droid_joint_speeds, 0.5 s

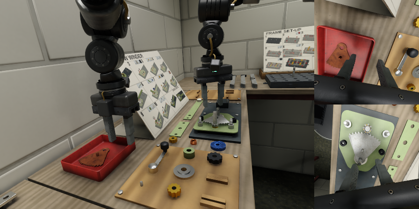R joints 102 0 -110 105 -68 7 66, 437 -10 939, 0 0 -100, 78 62 0, 40. L joints 100 30 -119 87 -67 10 68, 576 283 918, 0 0 -100, -98 -20 0, 49. Torso joints 755. Base. Camera 236 549 1126, 59 -75 -29, -80 -59 -11

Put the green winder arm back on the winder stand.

[0.08, 0.08, -0.30, -0.14, 0.26, 0.08, -1.98, 0.64, -0.01, -0.06, 0.14, 0.81, -0.05, -0.30, 0.82, 0.56, 0.000, 0.000, 0.000, 0.000]
